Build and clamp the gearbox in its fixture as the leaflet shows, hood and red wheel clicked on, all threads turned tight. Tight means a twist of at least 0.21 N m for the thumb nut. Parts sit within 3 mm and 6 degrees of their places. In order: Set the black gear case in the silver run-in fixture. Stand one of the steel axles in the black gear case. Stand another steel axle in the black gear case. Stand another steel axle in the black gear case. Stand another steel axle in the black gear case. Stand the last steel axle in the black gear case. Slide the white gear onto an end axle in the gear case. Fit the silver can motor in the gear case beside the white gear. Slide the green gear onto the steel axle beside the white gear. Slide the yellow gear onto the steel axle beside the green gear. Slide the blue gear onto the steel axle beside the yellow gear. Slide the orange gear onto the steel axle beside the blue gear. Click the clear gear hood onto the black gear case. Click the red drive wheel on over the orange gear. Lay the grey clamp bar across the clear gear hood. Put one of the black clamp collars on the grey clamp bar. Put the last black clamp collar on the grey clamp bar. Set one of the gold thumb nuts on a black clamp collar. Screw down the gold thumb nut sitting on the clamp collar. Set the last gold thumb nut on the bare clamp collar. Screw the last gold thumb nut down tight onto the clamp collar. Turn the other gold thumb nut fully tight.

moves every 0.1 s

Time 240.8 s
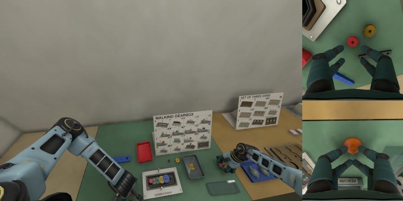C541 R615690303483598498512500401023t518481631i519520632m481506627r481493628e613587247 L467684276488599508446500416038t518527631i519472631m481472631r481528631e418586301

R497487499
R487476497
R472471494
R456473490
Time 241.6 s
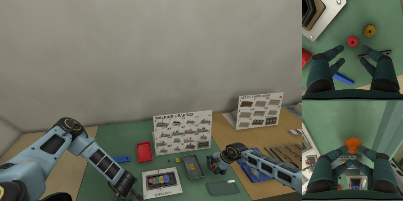C541 R590679298483599498512500401023t518481631i519520632m481506627r481493628e619579241 L467684275488599508446500416038t518527631i519472631m481472631r481528631e418586301

R430491485
R430491485
R430491486e491507516
R430491486
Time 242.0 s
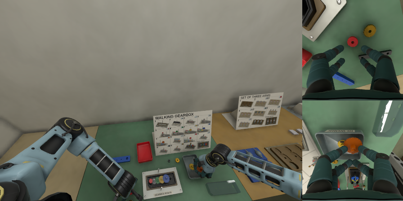C541 R568676294483599498512500401023t518481631i519520632m481506627r481493628e618581243 L467684275488599508446500416038t518527631i519472631m481472631r481528631e418586301

R430491486
R431491485
R431491485
R431491485
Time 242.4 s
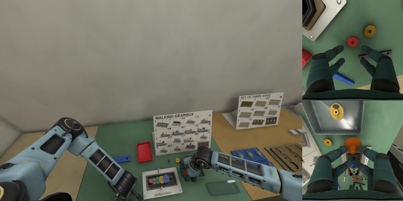C541 R548674290483599498512500401023t518481631i519520632m481506627r481493628e612586250 L467684275488599508446500416038t518527631i519472631m481472631r481528631e418586301

R431491485
R434492486
R440494488
R454499490
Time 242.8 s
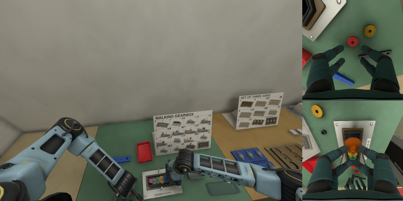C541 R525671286483599498512500401023t518481631i519520632m481506627r481493628e602593258 L467684275488599508446500416038t518527631i519472631m481472631r481528631e418586301

R469504492
R484505496
R493503497
Re498498503
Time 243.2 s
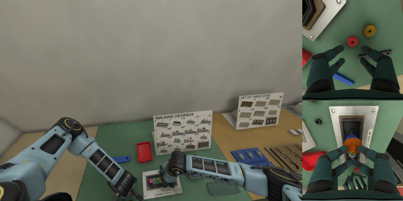C541 R519672285483599498512500401023t518481631i519520632m481506627r481493628e597596260 L467684275488599508446500416038t518527631i519472631m481472631r481528631e418586301

hold
hold
hold
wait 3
R501500499
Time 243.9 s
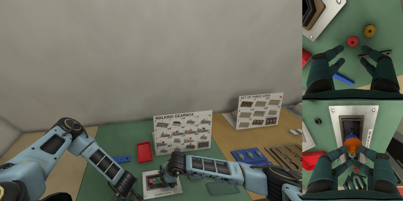C541 R519673285483598498512500401023t518481631i519520632m481506627r481493628e597595261 L467684275488599508446500416038t518527631i519472631m481472631r481528631e418586300

R502500499
hold
R501500499
hold
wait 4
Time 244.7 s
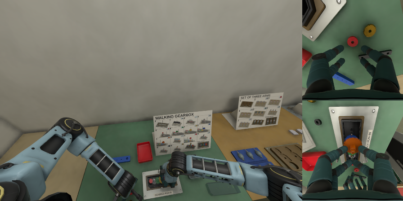C541 R519673285483598498512500401023t518481631i519520632m481506627r481493628e597595261 L467684275488599508446500416038t518527631i519472631m481472631r481528631e418586300

R501500499
R503500500
R505501500
R506501501
R506501501
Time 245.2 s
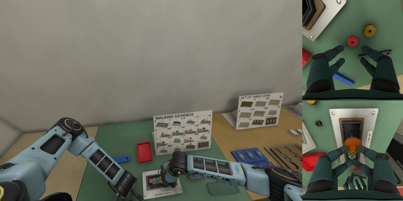C541 R520673285483598498512500401023t518481631i519520632m481506627r481493628e598595260 L467684275488599508446500416038t518527631i519472631m481472631r481528631e418586300

R506501501499500499500
R506501501
R507501501
R507501501
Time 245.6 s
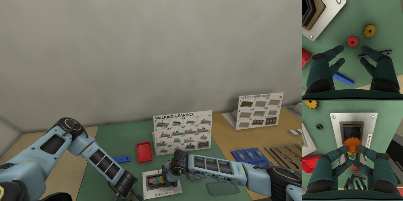C541 R522674285483599497512499401023t518481631i519520632m481506627r481493628e598595260 L467684275488599508446500416038t518527631i519472631m481472631r481528631e418586300

R507502501
R506502501
R505503500
R503503500
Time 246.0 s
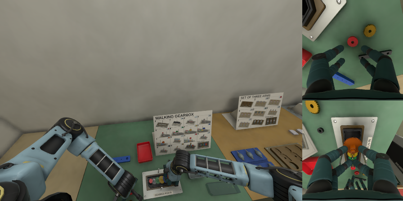C541 R524675286484599497512499401023t518481631i519520632m481506627r481493628e600594259 L467684275488599508446500416038t518527631i519472631m481472631r481528631e418586301

R501503499
R500503499
R499503499
R499504499
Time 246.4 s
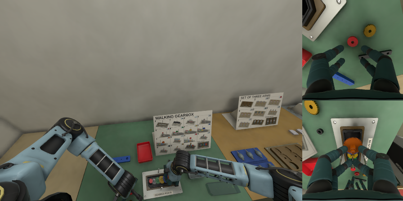C541 R525676286483599497512499401023t518481631i519520632m481506627r481493628e599594259 L467684275488599508446500416038t518527631i519472631m481472631r481528631e418586300

R499505499
R500506499
R500506499
R500506499
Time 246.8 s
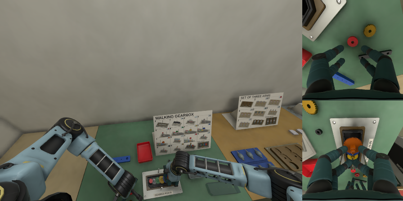C541 R525677286484599497512499401023t518481631i519520632m481506627r481493628e599595259 L467684275488599508446500416038t518527631i519472631m481472631r481528631e418586300

R500506499
R500507500
R500507500
R500505499
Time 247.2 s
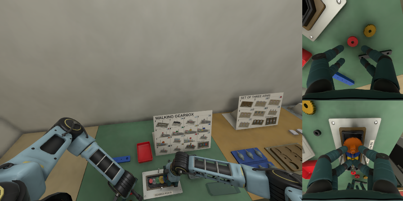C541 R525680286484599497512499401023t518481631i519520632m481506627r481493628e598596259 L467684275488599508446500416038t518527631i519472631m481472631r481528631e418586301

hold
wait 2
Rm500497499
Rt500508497i500488496m500501500r500499500
Rt500501499i500496499m500510503r500491503
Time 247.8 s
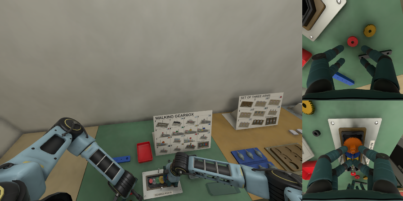C541 R525681286484599497512499401023t518481631i519520632m481507628r481493628e598596259 L467684275488599508446500416038t518527631i519472631m481472631r481528631e418586300

Rt500497499i500502499m500515503r500485503
Rt500496500m500514503
Rt500496500i500503499
Rt500498500i500502500
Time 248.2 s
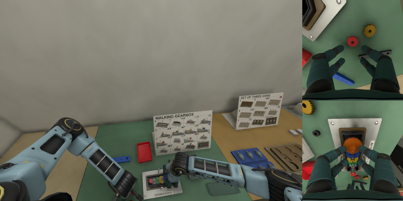C541 R525681286484599497512499401028t518478631i519522631m481521631r481479631e598596259 L467684275488599508446500416038t518527631i519472631m481472631r481528631e418586300

hold
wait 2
R500498500
R500492500
R502485499t500494500i500506500m500507500r500493500
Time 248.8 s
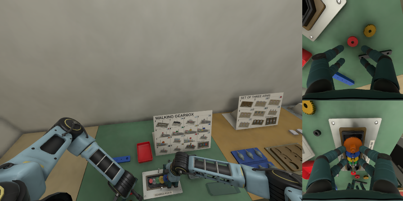C541 R525680286484599497512499401029t518477631i519523631m481522631r481478631e598596259 L467684275488599508446500416038t518527631i519472631m481472631r481528631e418586300

R508476498t500482500i500518500m500519500r500481500
R518472497500500499500t500482500i500518500m500518500r500482500
R536479494500500498500t500488500r500487500
R553490492500501497500
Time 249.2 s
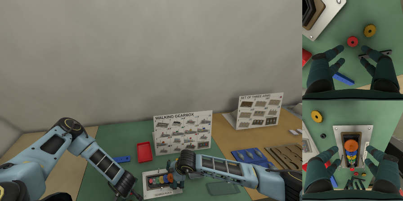C541 R530672286484599497512499401063t518460631i519539631m481539631r481461631e604592257 L467684275488599508446500416038t518527631i519472631m481472631r481528631e418586300

R564501490500501496500
R570507490500501495500e533477468
R572509489501501495500e530476467
R572510490501501495500
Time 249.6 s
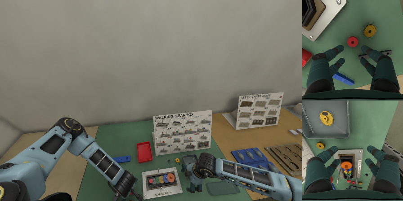C541 R554674282489599498511499401067t518459631i519541631m481541631r481459631e615585246 L467684275488599508446500416038t518527631i519472631m481472631r481528631e418586301

R571510490501501495500
R571510489501502495500
R572510489501502495500
R572510489501501494500
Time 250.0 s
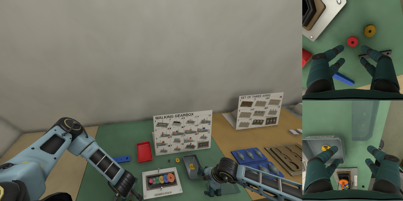C541 R578677279494600499509500400067t518459631i519541631m481541631r481459631e621578235 L467684276488599508446500416038t518527631i519472631m481472631r481528631e418586301

R569509490501501494500
R563508491501501495500
R550506493500501496500
R536505494
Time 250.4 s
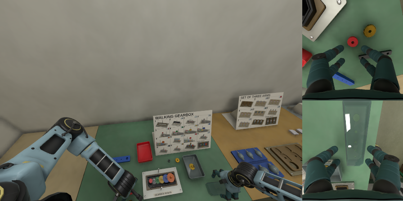C541 R597680277499600500508500400067t518459631i519541631m481541631r481459631e624573227 L467684276488599508446500416038t518527631i519472631m481472631r481528631e418586301

R521502496
hold
hold
hold
hold
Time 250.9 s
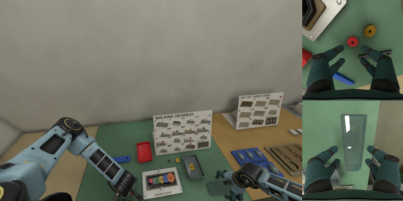C541 R601680276500600500508500400067t518459631i519541631m481541631r481459631e624572226 L467684276488599508446500416038t518527631i519472631m481472631r481528631e418586301

hold
hold
R498500499
hold
hold
R498499500
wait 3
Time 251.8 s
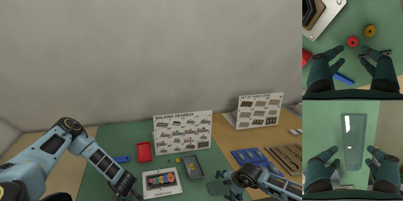C541 R601680276500600500508500400067t518459631i519541631m481541631r481459631e624572226 L467684276488599508446500416038t518527631i519472631m481472631r481528631e418586301

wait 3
R498504498501501500500
R496508496
R496513496
R496516497
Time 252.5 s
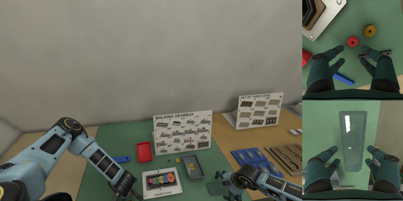C541 R600682276500600500507500400067t518459631i519541631m481541631r481459631e624573227 L467684276488599508446500416038t518527631i519472631m481472631r481528631e418586301

R497516498
R498514498e497506509
R499509499
hold
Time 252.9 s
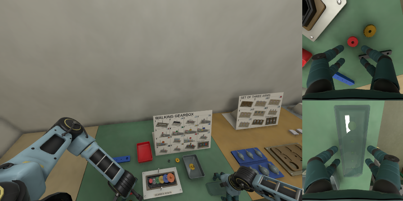C541 R599688275500600500507500400067t518459631i519541631m481541631r481459631e623576229 L467684276488599508446500416038t518527631i519472631m481472631r481528631e418586301

R500501499500500499500
R499500499
hold
Rt500506500i500494500m500494500r500506500
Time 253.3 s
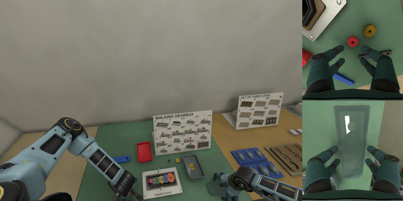C541 R600688275500600500507500400067t518459631i519541631m481541631r481459631e623576230 L467684276488599508446500416038t518527631i519472631m481472631r481528631e418586301

Rt500512500i500488500m500488500r500512500
Rt500503500i500495500m500495500r500505500
Rt500514498i500478496m500479496r500522496
Rt500524493i500463487m500463487r500537487
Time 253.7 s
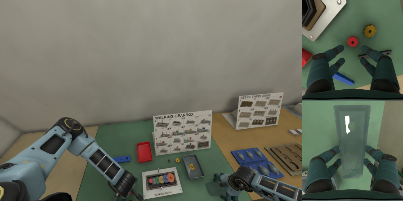C541 R600688275500600500507500400053t518465631i519535631m481534631r481466631e623576230 L467684276488599508446500416038t518527631i519472631m481472631r481528631e418586301

Rt500533488i500453478m500452477r500548477
Rt500531489i500454479m500454478r500546478
Rt500528490i500456480m500456480r500543480
Rt500526491i500458482m500458482r500541482
Rt500525493i500460484m500460484r500539484
Rt500524493i500461485r500538485
Rm500461485
Rr500537485
Rt500523493i500462485m500462485r500537486
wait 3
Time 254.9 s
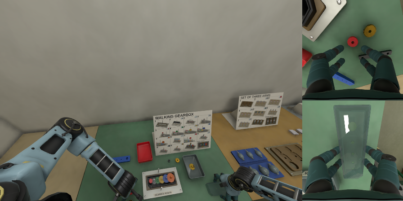C541 R600688275500600500507500400048t518468630i519533631m481533631r481468631e623576230 L467684276488599508446500416038t518527631i519472631m481472631r481528631e418586301

R498492500
R493485500
R478479502
R461476503
